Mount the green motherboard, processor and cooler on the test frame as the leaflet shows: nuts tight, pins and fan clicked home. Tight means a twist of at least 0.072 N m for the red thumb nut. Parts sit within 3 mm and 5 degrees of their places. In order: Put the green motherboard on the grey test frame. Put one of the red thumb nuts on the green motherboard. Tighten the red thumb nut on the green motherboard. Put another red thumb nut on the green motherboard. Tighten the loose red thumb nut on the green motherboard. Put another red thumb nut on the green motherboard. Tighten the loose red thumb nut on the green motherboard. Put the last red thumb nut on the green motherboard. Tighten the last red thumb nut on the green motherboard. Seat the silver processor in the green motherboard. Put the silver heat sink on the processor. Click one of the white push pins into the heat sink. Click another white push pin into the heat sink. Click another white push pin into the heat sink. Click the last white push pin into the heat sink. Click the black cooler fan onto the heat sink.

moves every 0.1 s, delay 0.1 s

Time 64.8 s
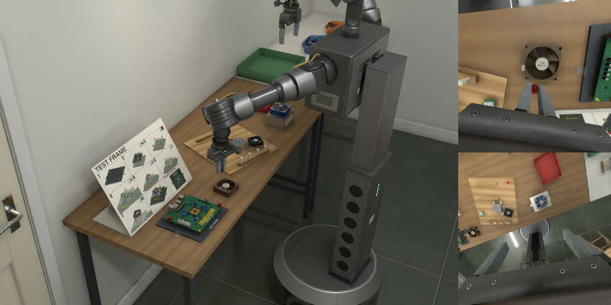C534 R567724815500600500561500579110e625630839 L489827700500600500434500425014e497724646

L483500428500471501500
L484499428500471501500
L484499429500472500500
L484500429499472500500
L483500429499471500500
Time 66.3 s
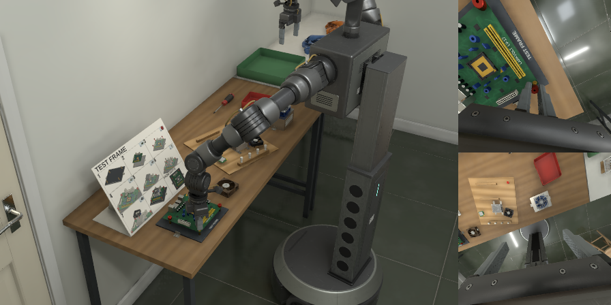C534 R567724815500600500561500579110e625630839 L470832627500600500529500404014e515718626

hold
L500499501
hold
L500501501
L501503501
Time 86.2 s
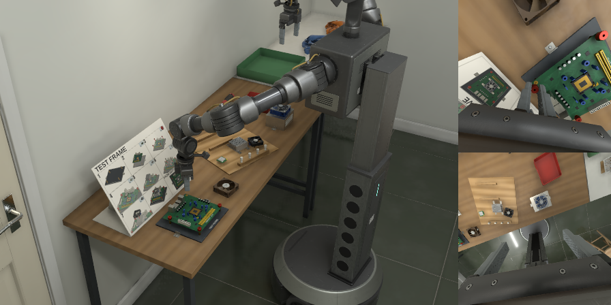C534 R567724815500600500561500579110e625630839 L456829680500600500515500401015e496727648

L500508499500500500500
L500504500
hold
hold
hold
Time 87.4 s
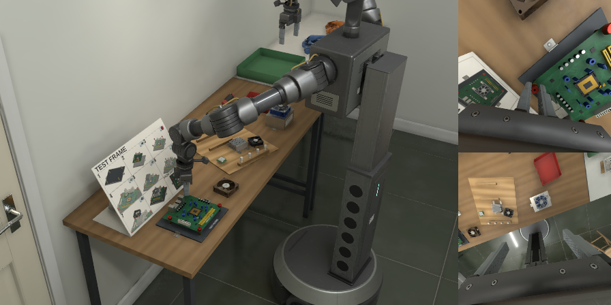C534 R567724815500600500561500579110e625630839 L456834680500600500506500400015e495729649

L501504501500528500500
L501504500500541500500
L501502500500552500500
L501502500500556499500
L501502500500557499500
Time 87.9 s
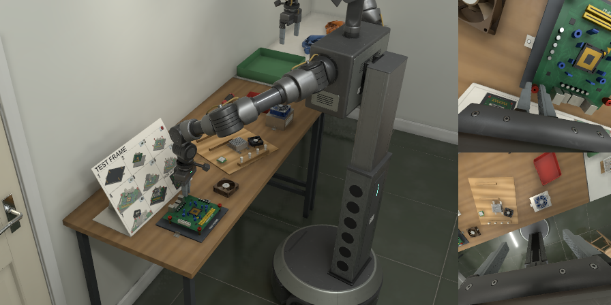C534 R567724815500600500561500579110e625630839 L456834680499600500454500411015e495729650

L501501500500558500500
L501501500500558500500
L501501500500557500500
L501501500500553500500
L501501500500535500500
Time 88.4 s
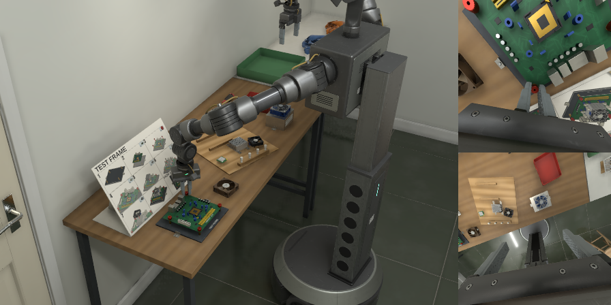C534 R567724815500600500561500579110e625630839 L456834680500600500401500485015e495728650

hold
hold
hold
L500500500
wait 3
L500500500500500500510
L500500500500500500503
L500500499
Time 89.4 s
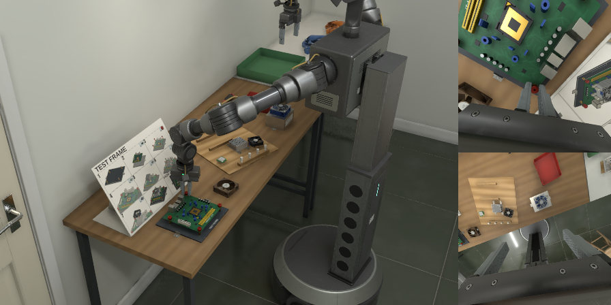C534 R567724815500600500561500579110e625630839 L456834680500600500401500515015e495728650

L499500492
L498500485499500500500
L500500486
L504500495
L506500514
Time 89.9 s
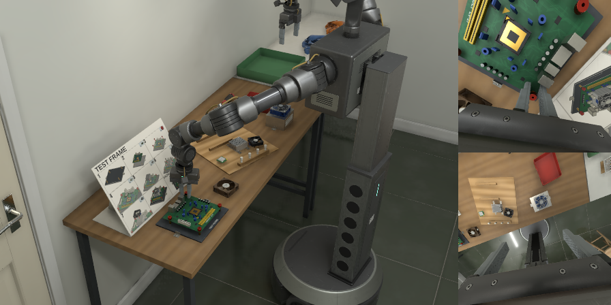C534 R567724815500600500561500579110e625630839 L455835675500600499401500515018e495727649

L506500530
L501500532
L498499517
L493499490
L494499471
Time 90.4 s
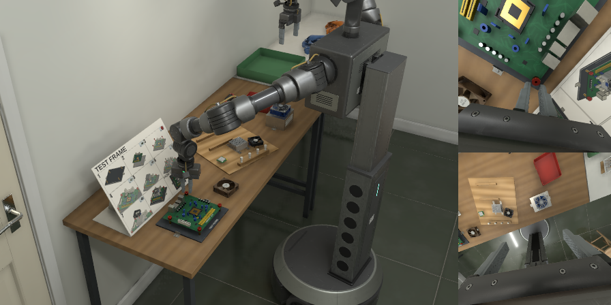C534 R567724816500600500561500579110e625630839 L456834684500600499401500515018e494729652

L499501469
L502500483
L507501510
L507499531
L502499531
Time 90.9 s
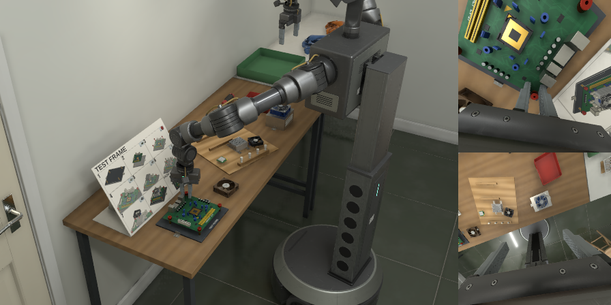C534 R566724814500600500561500579110e625630839 L456835680499600499401499515018e495728650

L498499517
L493499489
L493500470
L499501469
L503500484
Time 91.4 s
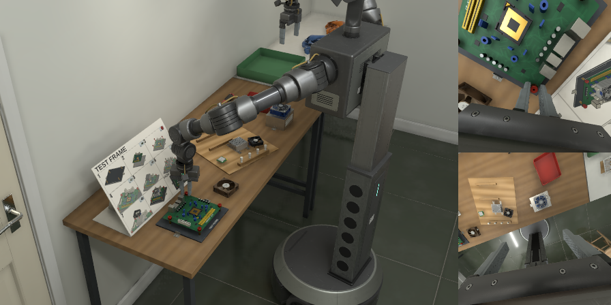C534 R567724815500600500561500579110e625630839 L455834678500600499401500515018e494729651

L507500511
L507499531e494500510
L502499531e490501516
L498499516
L493499489
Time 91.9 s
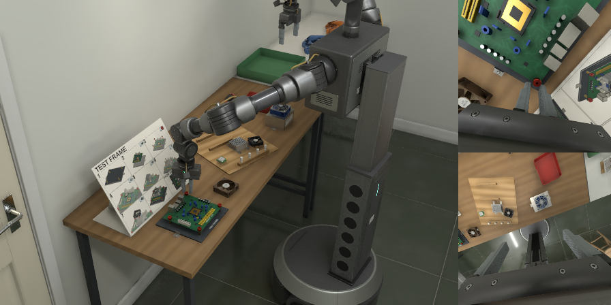C534 R567724815500600500561500579110e625630839 L456835684500600499401500515018e494728652

L493500470
L499501469
L503501484
L507501511
L507499531
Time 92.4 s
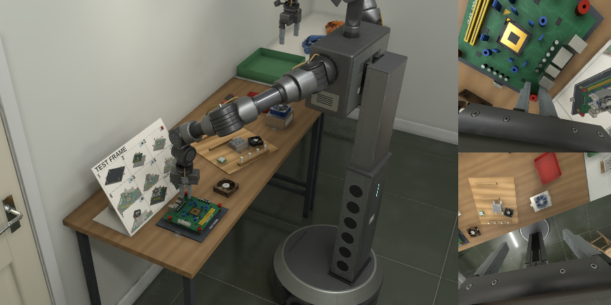C534 R567724814500600500561500579110e625630839 L456835675500600500401500515018e496727649

L502498532
L498498516
L493498489
L493500469
L499501469
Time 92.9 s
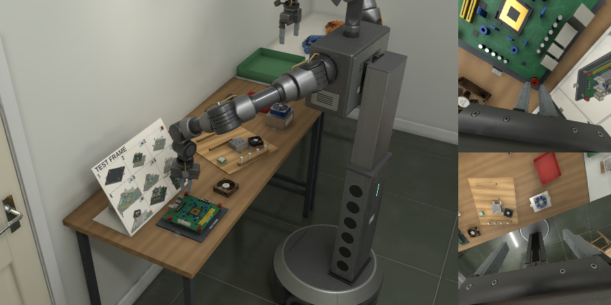C534 R567724816500600500561500579110e625630839 L456834682500600499401500516018e494729652

L503501484
L507501512
L507499531
L502498531
L498498516
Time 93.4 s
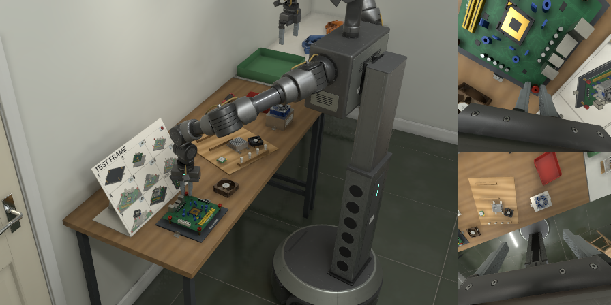C534 R566724815500600500561500579110e625630839 L457835682500600500401500515018e495728650

L494499489
L494500469
L499501469
L502501485
L507501512
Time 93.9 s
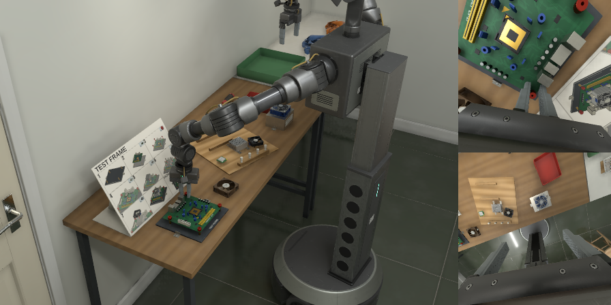C534 R567724815500600500561500579110e625630839 L455834675500600500401500515018e495728649

L507499531e492499511
L502499531e490501515
L499499518
L494498489
L494500470
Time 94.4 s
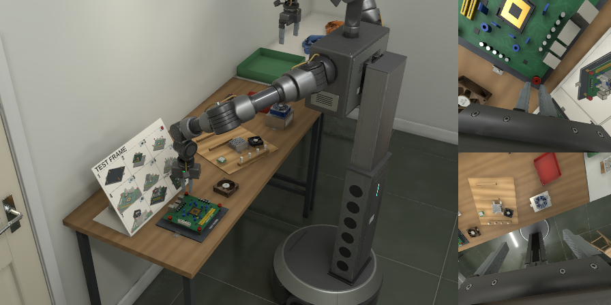C534 R567724816500600500561500579110e625630839 L456834684500600499401500515018e493728652

L498500469
L501501471
L503501489
R498499496 L505502511
R501500502 L501500516
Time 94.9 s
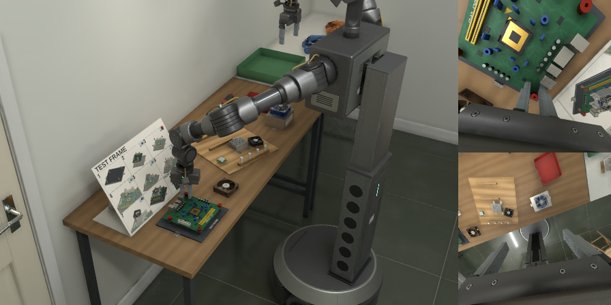C534 R567724814500600500561500580110e625630839 L456835676500600500401500515018e496727648

R502501505 L499500515
L499500515
R501501503 L499500515
L500500508
L500500501
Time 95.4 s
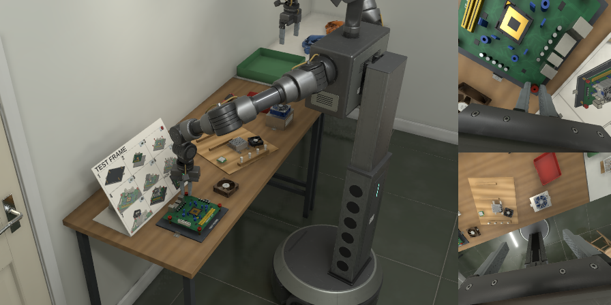C534 R567724816500600500561500579110e626630839 L456835681500600499401500515018e494728651

R500499498 L501500498
hold
hold
L500500500
L500500500500500500490
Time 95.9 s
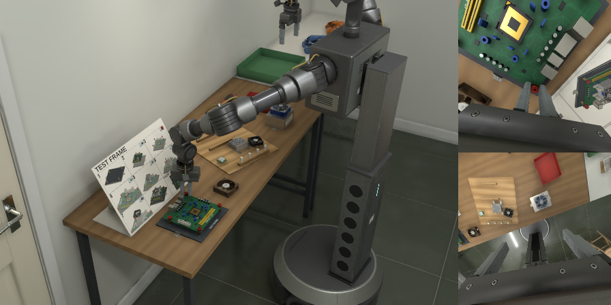C534 R567724815500600500561500579110e626630839 L456835680500600499401500515018e495728651

hold
hold
hold
L500499500500501500500
L500499500500505500500
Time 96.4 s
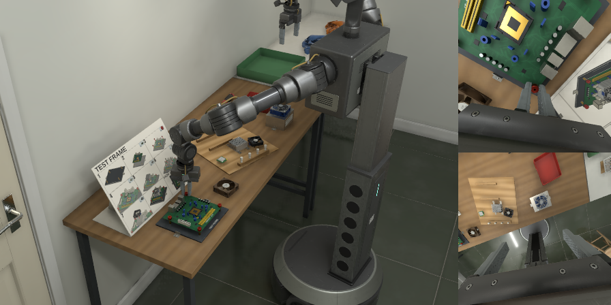C534 R567724815500600500561500579110e625630839 L456835680500600500401500516014e495728650

L500499499500511500500
L500499500500518500500
L500499500500522500500
L500499500500522500500
L500499500500519500500
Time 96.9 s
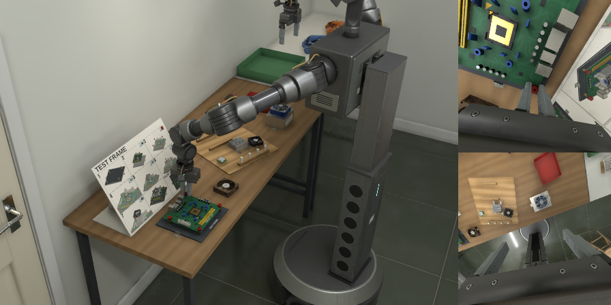C534 R567724815500600500561500579110e625630839 L456835680500600500408500539014e495728650

L500499500500512500500
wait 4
L501499501
hold
hold
L501499501500501500511
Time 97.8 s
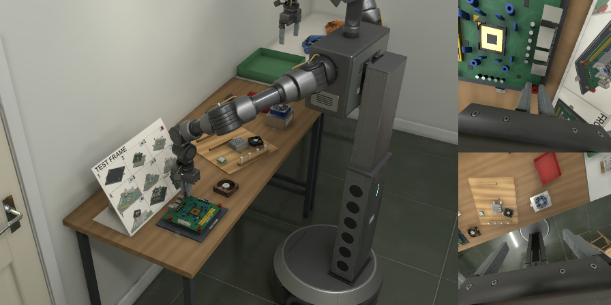C534 R567724815500600500561500579110e625630839 L456835680500600499414500551014e494728650

hold
hold
L500499500
L500495500
L500484501
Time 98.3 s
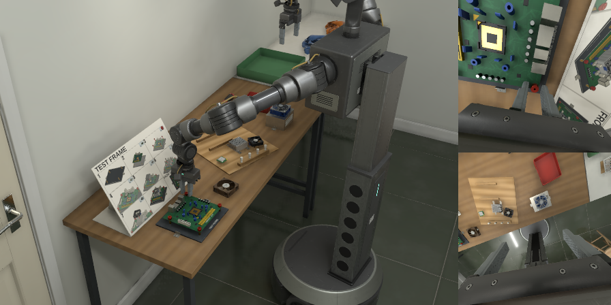C534 R567724815500600500561500579110e625630839 L456835680500600499414500551025e494728651

L504476507
L511473520500501500500
L519478537500502500508e497491503
L527488552500503500500e490496515
L533496564500504499500
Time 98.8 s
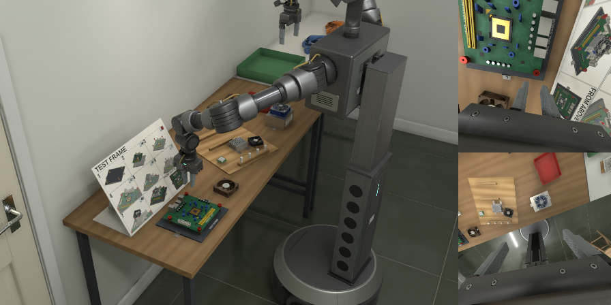C534 R567724815500600500561500579110e625630839 L460825687500600500415500552029e495724649

L535500568500505499500
L535500569500505499500
L535500568500504500500
L536500568500504500500e481509553
L536500567500504500500e483509559
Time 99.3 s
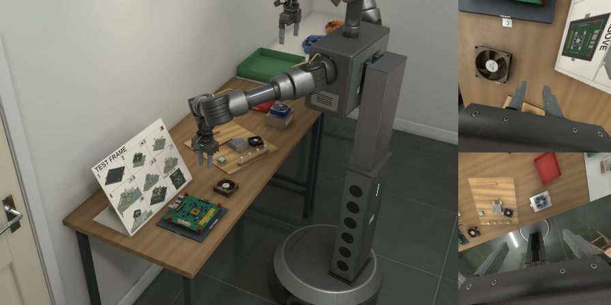C534 R567724815500600500561500579110e625630839 L476824718500600499419500558033e487727666

L533503562500504500500e487510558
L527510551500504499500e493514550
L518517534e497514536
L509521517
L503519505
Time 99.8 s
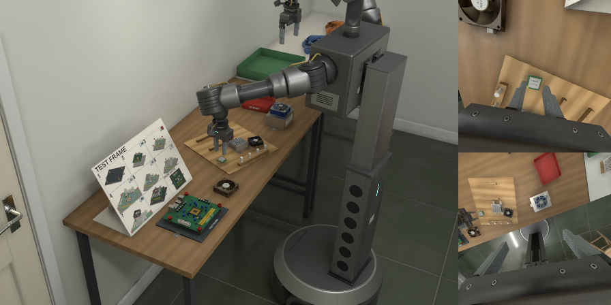C534 R567724815500600500561500579110e625631839 L492829745500600499423501563033e482734693

L501511500
L500504499
hold
hold
L500505500501500501500
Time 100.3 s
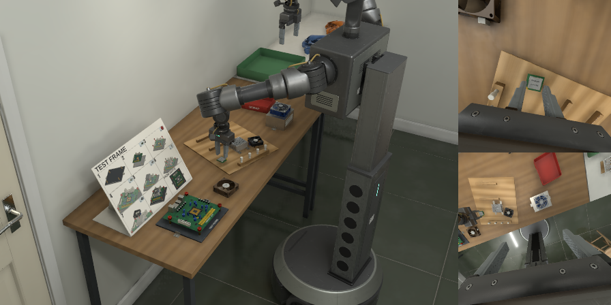C534 R567724815500600500561500579110e626630839 L492833746500600499422501563033e483736693

L499510500501501501500
L499513499
L500512500
hold
hold
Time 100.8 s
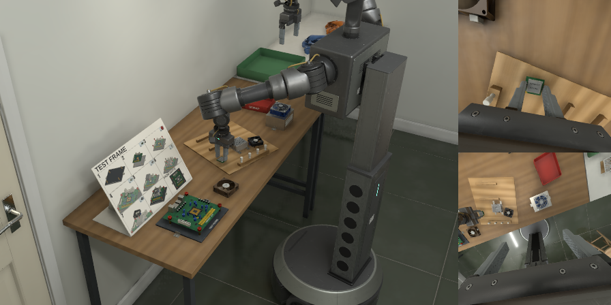C534 R567724815500600500561500579110e626630839 L492837746500600500423500564033e483738693

L500500500
L500500500500500500488
hold
hold
hold
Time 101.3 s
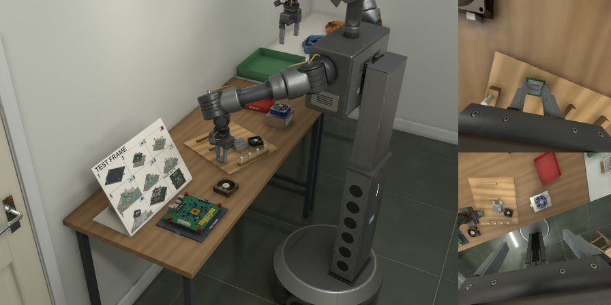C534 R567724815500600500561500579110e626630839 L492838746500600500423500564028e483739693

hold
hold
L500500500500500500490
hold
L500501499
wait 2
L500491499
L500482497500501500500
L497473489500505500500
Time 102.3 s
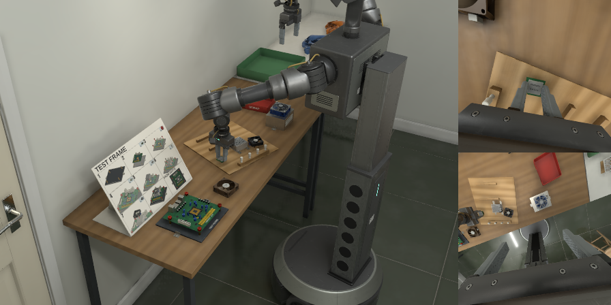C534 R567724815500600500561500579110e626631839 L492835745500600500423499564028e483737692

L495472477500510500500
L490480460500517500500
L486491445500523500500
L483499435500527500500
L482500433500528500500e518485442
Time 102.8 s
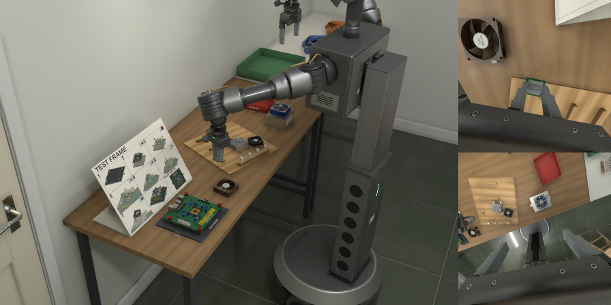C534 R567724815500600500561500579110e626631839 L486827726500600500445499584028e485730672

L482500432499529500500
L483499433499529500500
L483500432499530500500
L483500432500530500500
L482500433500530500500
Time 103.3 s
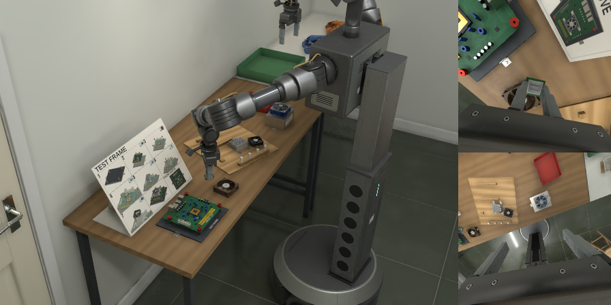C534 R567724815500600500561500579110e625630839 L478827696500600500486500599028e494724651

L482500432500530501500
L482500433500530501500
L484499435500529501500
L485499443500525500500
L488501454499520500500
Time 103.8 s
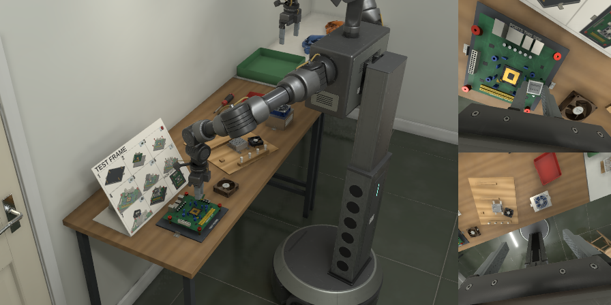C534 R567724815500600500561500579110e625630839 L468827662500600501537500593028e507719633

L492506471499513500500
L496510485499507500500
L499510496
L500507499
hold
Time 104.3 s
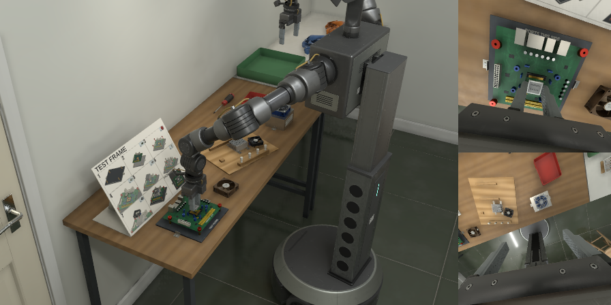C534 R567724815500600500561500579110e625630839 L466830654500600500548500588028e507720633

L500501500
L500500501
hold
L500500501500501500500
hold
hold
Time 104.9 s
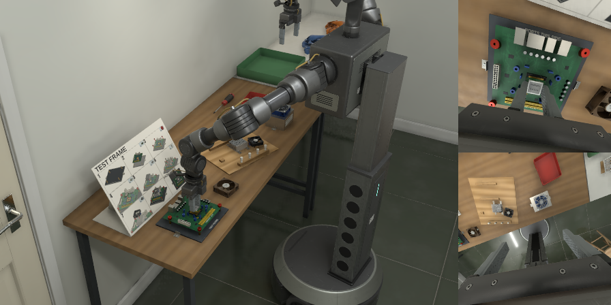C534 R567724815500600500561500579110e625630839 L465831654500600500549500587028e507721633

hold
L501501500
L501503500
L501505501501500500500
L500505501
L500505500
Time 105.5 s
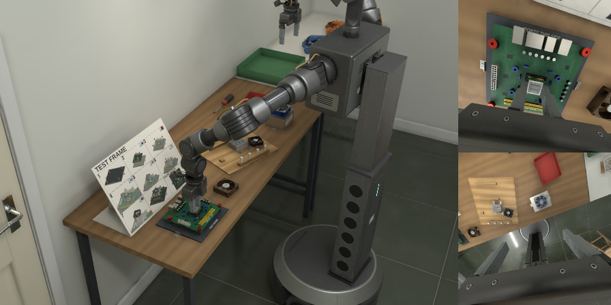C534 R567724815500600500561500579110e625630839 L466833654500600500549500587028e506721634

L500505500
L500505500
L500503500
hold
hold
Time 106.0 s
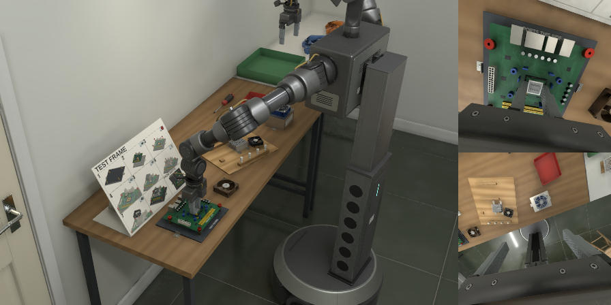C534 R567724815500600500561500579110e625630839 L466835654500600501549500587028e506722634

L501500500500500500510
L501500500500500500505
hold
L499501499
hold
hold
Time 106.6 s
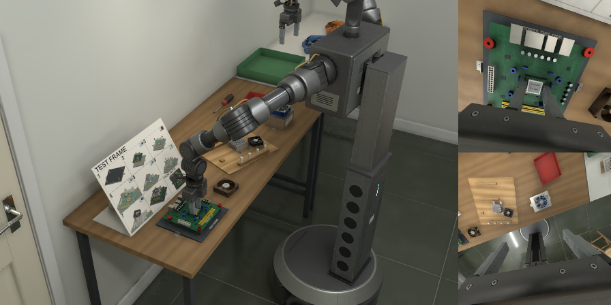C534 R567724815500600500561500579110e625630839 L466835654500600501549500587033e506722634

L500495500
L500485501
L503477508500497500500
L507473519500494500500
L513478536500490500540
